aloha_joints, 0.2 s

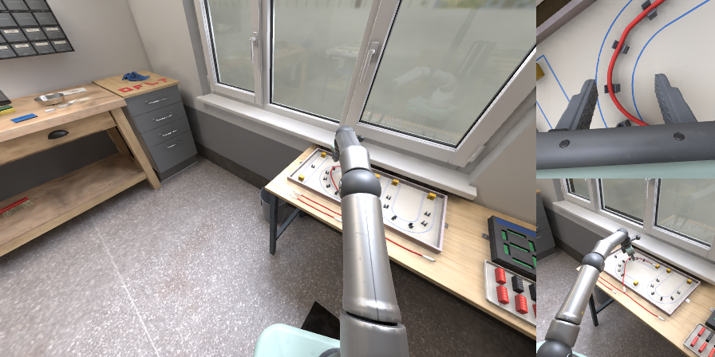R joints -5 66 -8 37 -3 55 55, 844 -6 63, 37 -16 -91, -74 -65 -19, 58. Torso joints 350. Base. Camera 13 170 658, 72 17 -67, 23 -97 0
[-0.084, 1.151, -0.140, 0.652, -0.060, 0.966, 0.962, 0.53, 0.350, 0.000, 0.000, 0.000]

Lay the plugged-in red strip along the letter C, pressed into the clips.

[-0.031, 1.116, -0.028, 0.668, -0.062, 1.055, 0.588, 0.53, 0.350, 0.000, 0.000, 0.000]
